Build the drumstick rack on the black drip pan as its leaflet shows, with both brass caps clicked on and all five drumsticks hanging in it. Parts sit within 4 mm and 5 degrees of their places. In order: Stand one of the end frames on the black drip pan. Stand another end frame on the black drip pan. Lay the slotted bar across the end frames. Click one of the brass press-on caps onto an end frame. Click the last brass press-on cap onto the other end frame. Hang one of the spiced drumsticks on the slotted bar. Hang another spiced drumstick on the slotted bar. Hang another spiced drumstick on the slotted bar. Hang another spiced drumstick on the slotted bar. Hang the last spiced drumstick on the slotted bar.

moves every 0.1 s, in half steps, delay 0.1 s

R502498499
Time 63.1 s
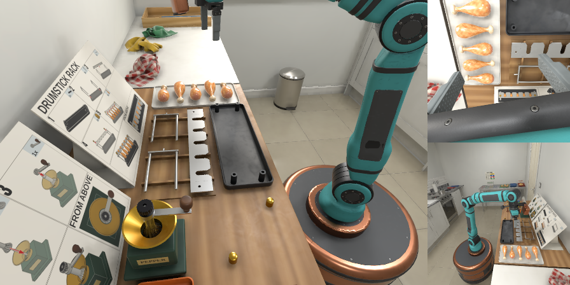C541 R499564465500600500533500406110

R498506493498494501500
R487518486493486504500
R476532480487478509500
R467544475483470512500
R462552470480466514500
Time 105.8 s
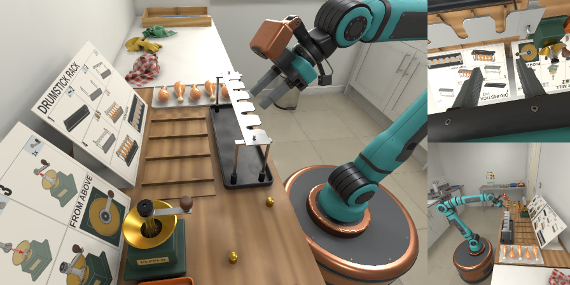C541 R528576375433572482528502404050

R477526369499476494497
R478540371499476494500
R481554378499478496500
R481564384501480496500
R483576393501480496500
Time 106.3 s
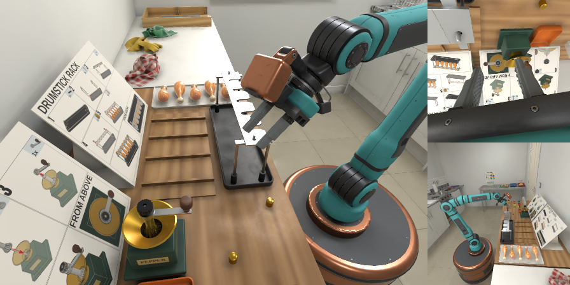C541 R523586347439574472543502410047

R484586399501482496500
R486592406499482496500
R486596408499482496500
R485594410499482496500
R487594412501484496500
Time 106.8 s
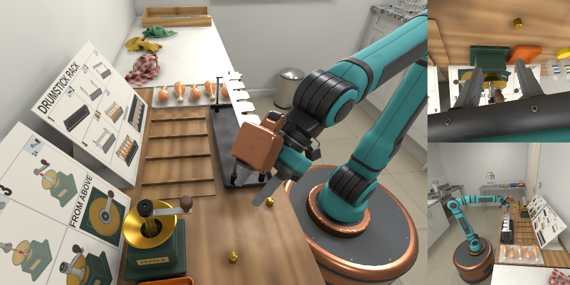C541 R519606326446577465555501417047

R488582423501486496500
R490564440500490498500
R495540462499492498500
R498520481
hold
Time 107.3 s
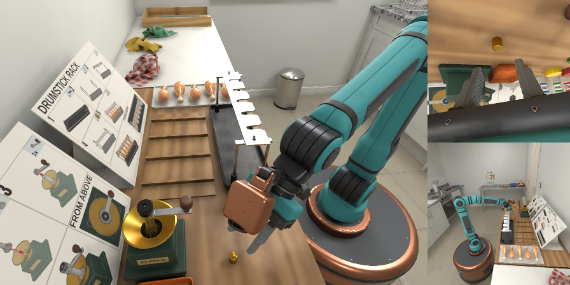C541 R517619313450578462561500421047

hold
hold
hold
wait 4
R498512500494500509495
R493526496488500516489
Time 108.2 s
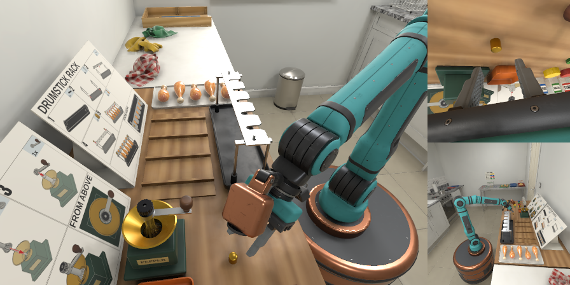C541 R517620313450577461561500421042

R487544493485500519500
R484550488487500518496
R482548487491500512500
R484538488
R489522493
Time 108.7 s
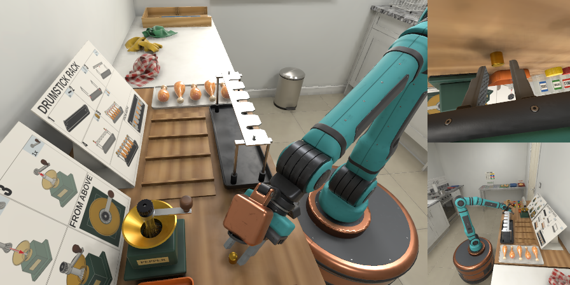C541 R513630310442568455562500421032

hold
hold
R502496500500500500468
R502498500
hold
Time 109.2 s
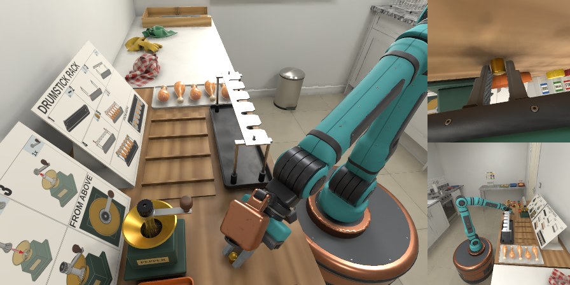C541 R512631310442567455562500421018

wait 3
R509472506
R515444516
R522412534500504500500
R525402556500508500500
R524404578500512500500
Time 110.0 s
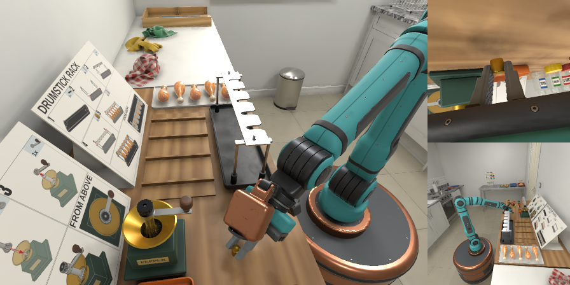C541 R514624312442568455561500421018

R524410594500514500500
R522418604500516500500
R521422606500516500500
R521422606502516500500
R521422606502518500500
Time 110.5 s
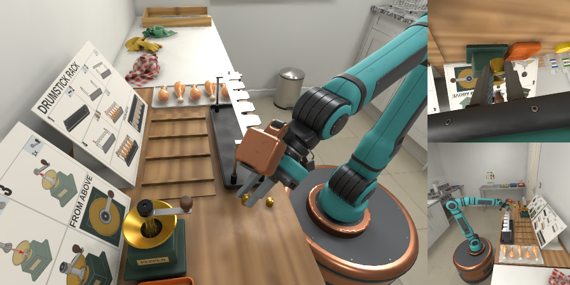C541 R520603334437567461552499415018

R523420607502518500500
R521422606502518500500
R522426604502516500500
R519436597500516500500
R515468572500512500500
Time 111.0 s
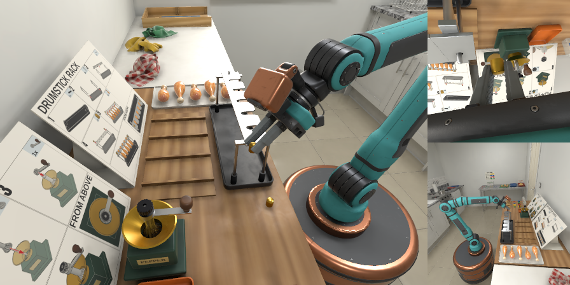C541 R524587357433568470541500409018

R510502544
R504518517
R501512506
hold
hold
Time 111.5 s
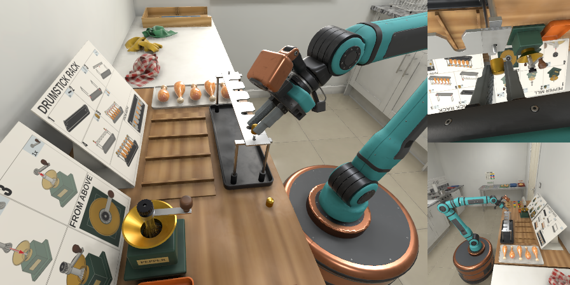C541 R525586364432568472537500407018

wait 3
R502504500
R502510500
R502514500
R502512500
R502510500
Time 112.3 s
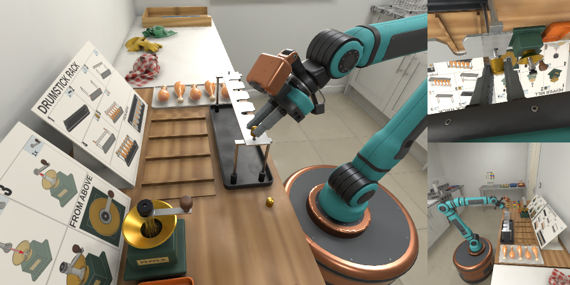C541 R525588364432568472537500407018

R502508500
hold
hold
hold
R501504502
R501510502
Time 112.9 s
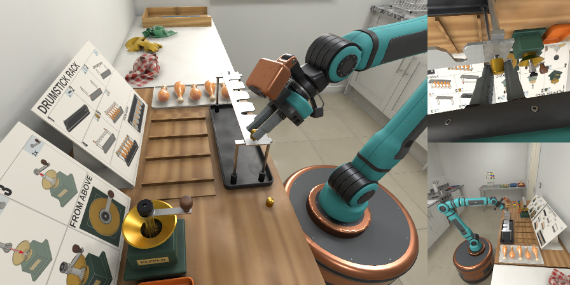C541 R525590364432568472537500407018

R502514500
R502514500
hold
hold
hold
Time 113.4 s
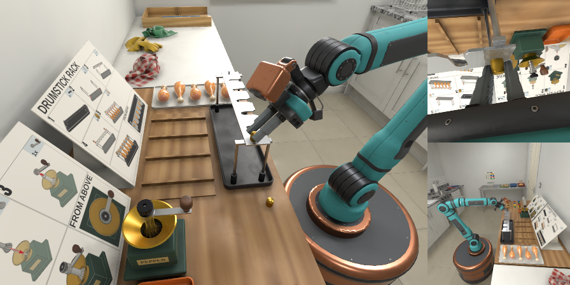C541 R525591364431567472537500407018

R500502500
R500496500
R500494500
hold
hold
R504494501500500502500
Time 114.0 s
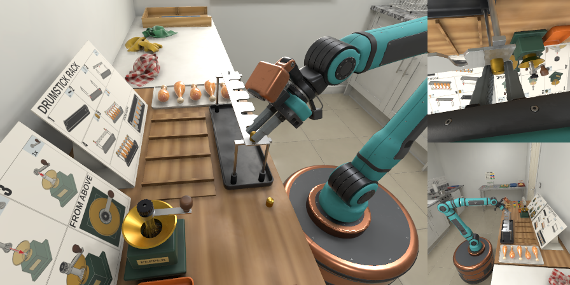C541 R525591364432568473537500407018

hold
R504494501500500502517
hold
hold
hold
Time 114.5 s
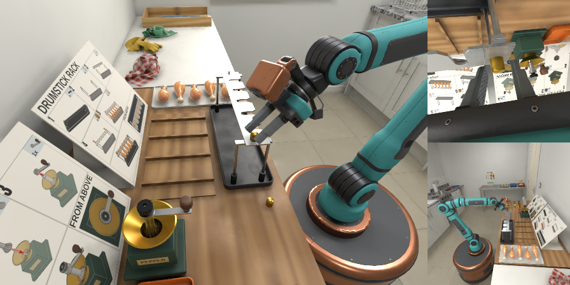C541 R525591364431567472537500407035

R503496503500500500507
R513474505
R524450510500500500505
R530436512
R528440511
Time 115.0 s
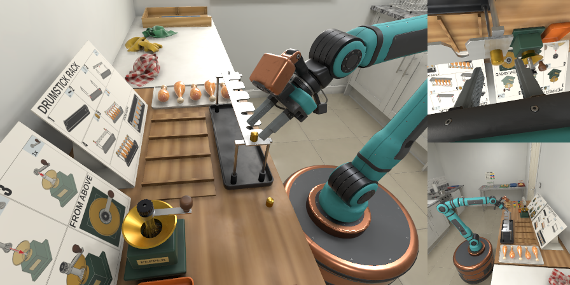C541 R528584366432567472537500407047

R519460507
hold
hold
hold
hold
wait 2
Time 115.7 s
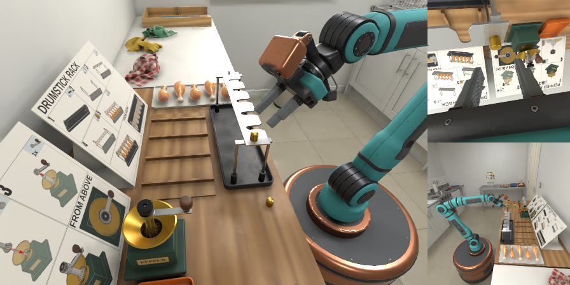C541 R531580366432567472537500407047

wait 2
R521510491500504498500
R544524482501506496500
R567544469502508492500
R577556463502510492500
R570574457502512490500
R555588454505512489500
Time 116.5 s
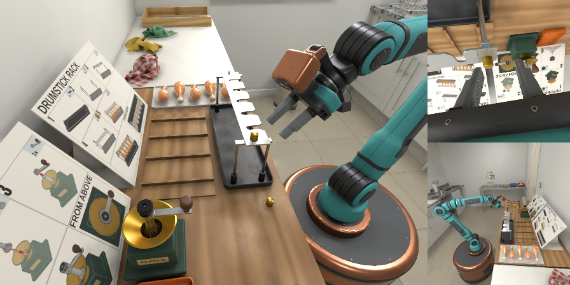C541 R542588361433570477532500405047

R528598451503512488500
R508604452503510488500
R490602456502510490500
R485596461502508492500
R483576467501506494500
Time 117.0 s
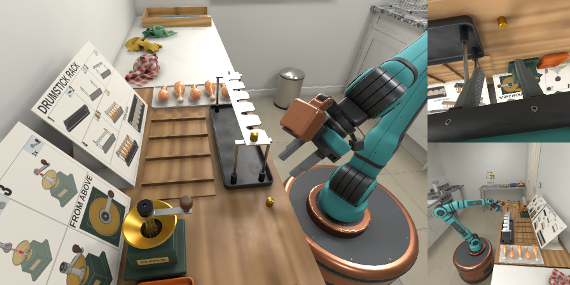C541 R546609351437576485523500403047

R489556477501504496500
R495530486
R499512496
hold
hold
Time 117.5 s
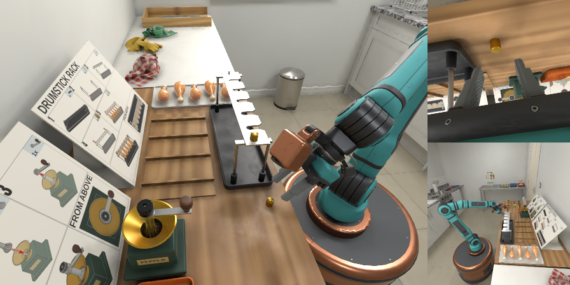C541 R543619347438577487521500402047

hold
R496514501498500508496
R490530500496500516490
R482548498496500517500
R479550495496500516496
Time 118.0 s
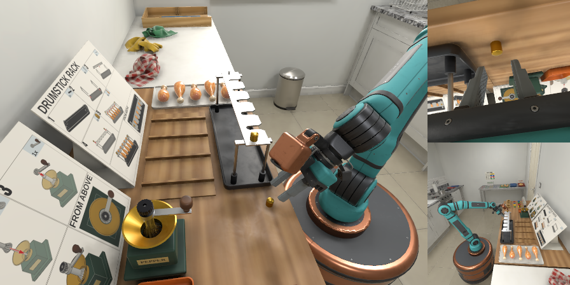C541 R542624347433573486521500402037

R479548495498500510500
R483538496
R490520500
hold
hold
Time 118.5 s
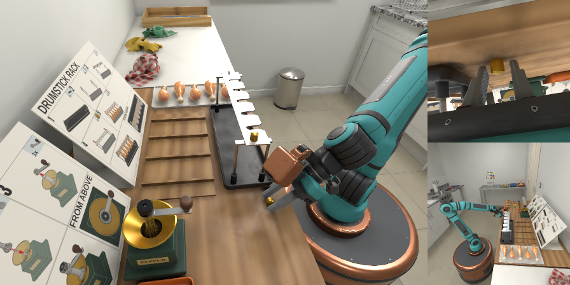C541 R538631346430570485521500402033

R502498500500500500468
hold
hold
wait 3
R510470502
R518442509
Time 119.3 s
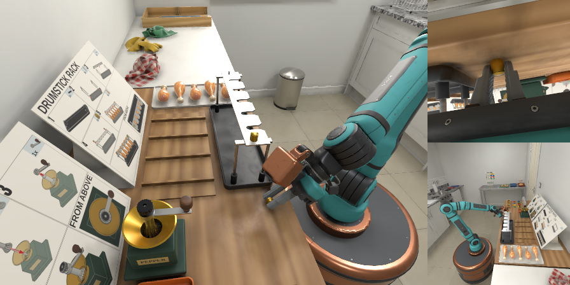C541 R538631346430570485521500402018

R531416534500502502500
R536414562500504502500
R537428592500508500500
R537442610500510500500
R534454620500512500500
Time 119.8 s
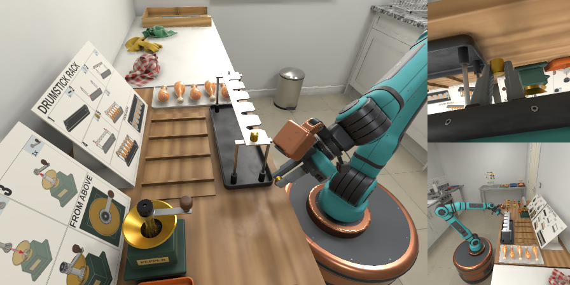C541 R544616358430570487518500402018

R535456624502512500500
R532458623502512500500
R526460622502512500500
R515462615502512500500
R505464606502512500500
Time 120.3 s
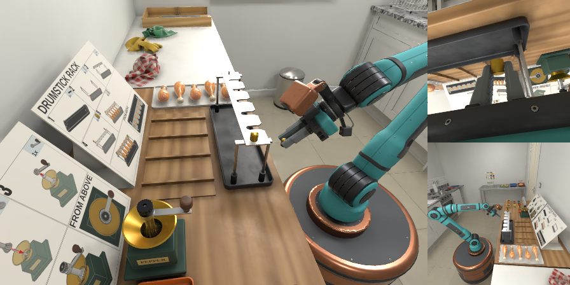C541 R551607384429570492510499401018

R496464600502510500500
R487466596502510500500
R481466594502510500500
R470468596502510500500
R461466600500510500500
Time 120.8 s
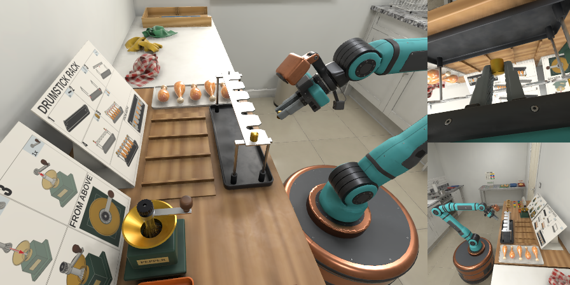C541 R549599405428570497503500400018

R450464603500512498500
R439462606500512498500
R428462608502512500500
R420462606502512500500
R417462605502512500500
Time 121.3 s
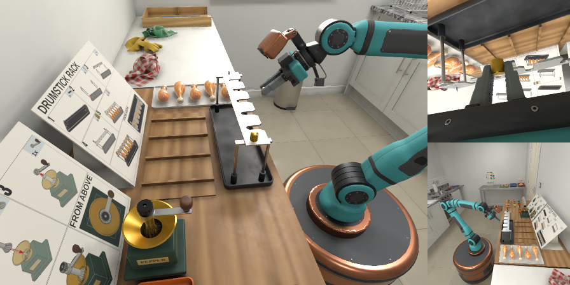C541 R537591427428570502496499400018

R415462603502512500500
R417464603502510500500
R420468600502510500500
R429480588500510500500
R453504558
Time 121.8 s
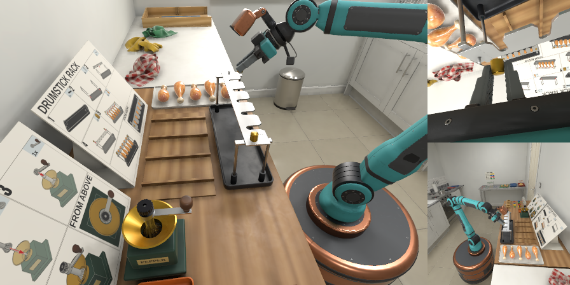C541 R521584447429570508489500401018

R476522529
R495520511
hold
hold
hold
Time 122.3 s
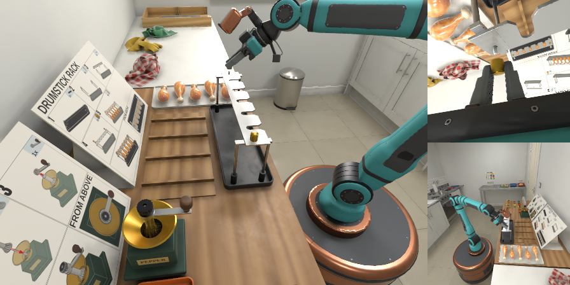C541 R514586455429570510486500401018

R500506498
R500510498
R500514500
R502512500
R502510500
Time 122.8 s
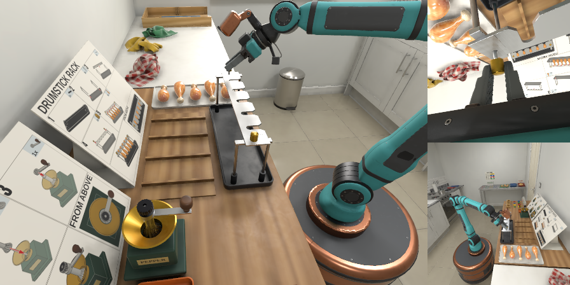C541 R514589455429570510486500401018

R502508500
R500506500
R502502500
hold
hold
R502504500
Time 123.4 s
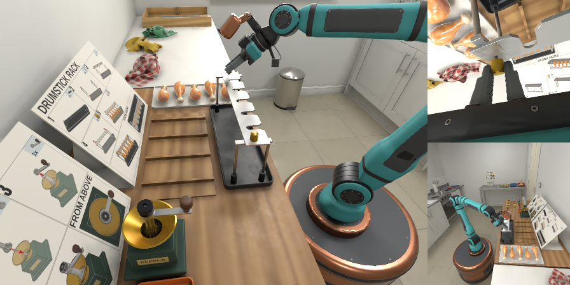C541 R514590455429570510486500401018

R502510500
R502514500
R502514500
hold
hold
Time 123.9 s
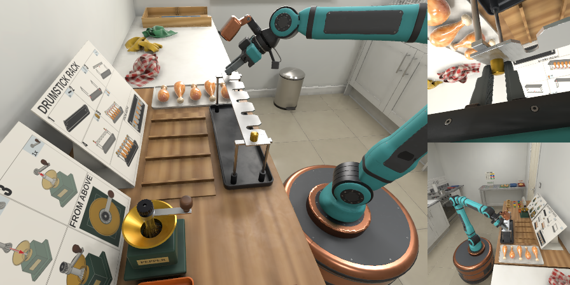C541 R514592454428569510486500401018

R500506500
R500502500
R500498500
R500496500
hold
hold
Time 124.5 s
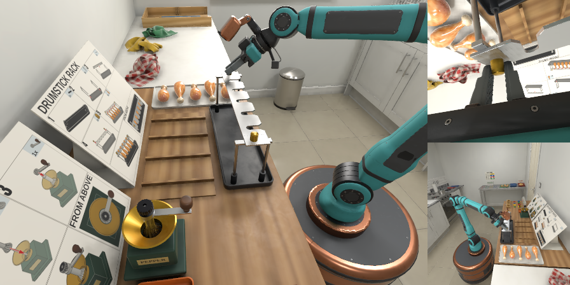C541 R514592454429570510486500401018

R502494500
hold
hold
R502496500500500502516
hold
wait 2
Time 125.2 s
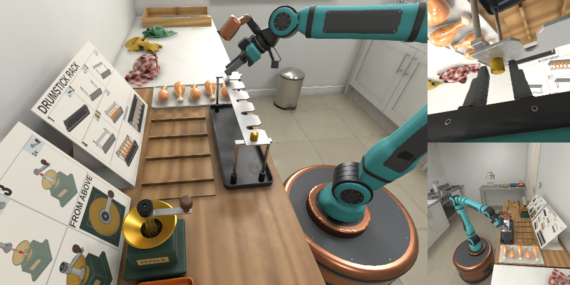C541 R514591455429570510486499401034

R509484498500500500507
R521458497
R530438495500500500505
R532434495
R524450496
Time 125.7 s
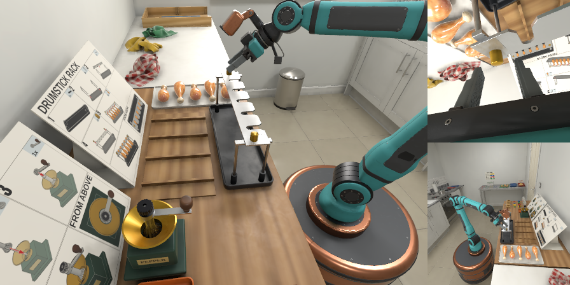C541 R517584454429570510486499401046

R515472499
hold
hold
hold
R501500506495506495503
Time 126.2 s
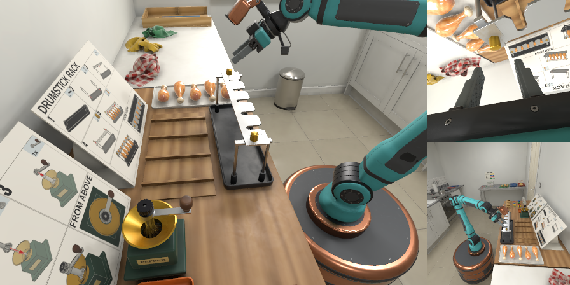C541 R519580454429570509486499401046

R501502515490512489505
R501506523482520481500
R500508527479524478503
R501508529475526475500
R501508531475526475503
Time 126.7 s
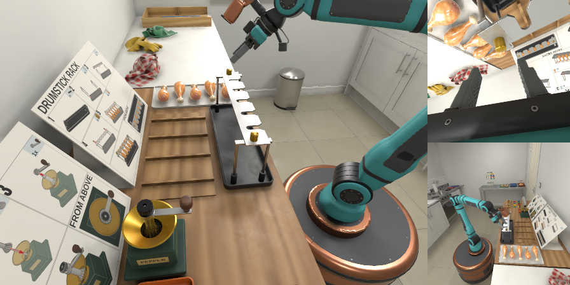C541 R519581457437577510476493403054

R501508529475528475500
R501506529475528475503
R502508527476528473500
R502512527474526473500
R500516527476526473500
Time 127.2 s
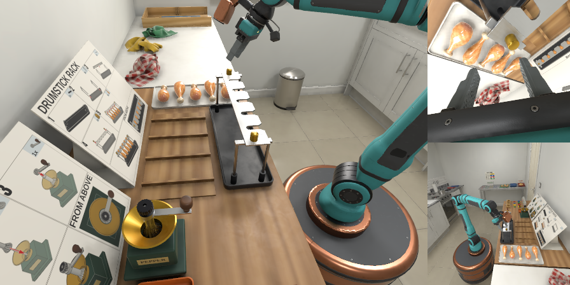C541 R519583464456590504452481414060

R500520527475526475504
R500524525475526475500
R502528525475526475500
R502532525476526473500
R500536525476526473500
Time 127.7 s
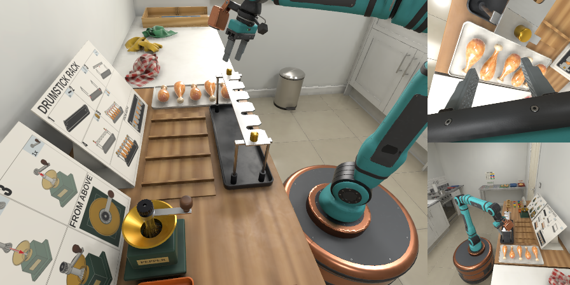C541 R518589470474596493432477430064

R500538525473526475500
R500544525473528475503
R501548523475528475500
R501550523476526473500
R501554523476526473500
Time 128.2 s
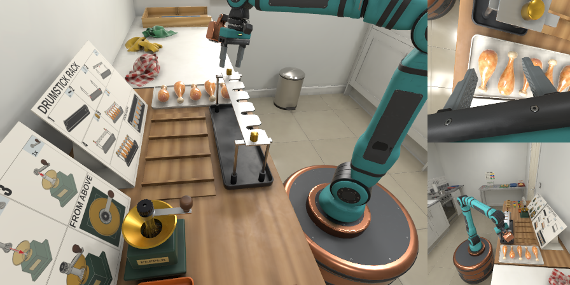C541 R518599475490597478415480451067

R499556522475526475500
R499558522475526475500
R499556522475526475500
R499554522475526475500
R499550522477524476500
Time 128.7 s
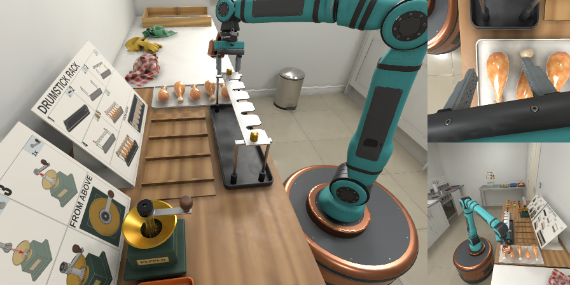C541 R517611480503592460405491472067

R500542516482520481500
R499530512485514486500
R501516504492508492500
hold
hold
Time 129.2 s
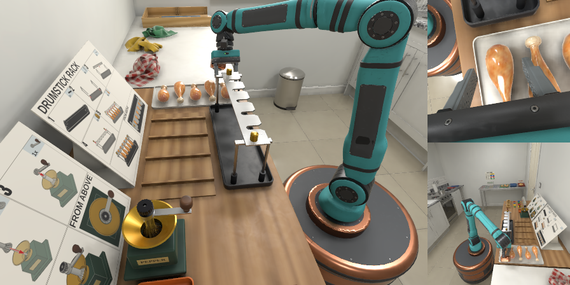C541 R516619484508586449401500485067

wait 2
R502498500
hold
R503510495500500500497
R503532486500502500500
R505550481500502500496
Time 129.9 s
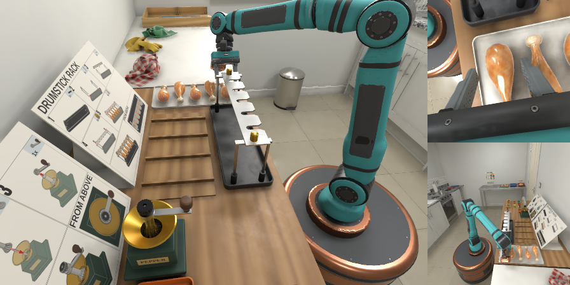C541 R516622483508586449401500485064

R505554479
R504542484
R504522491
hold
hold
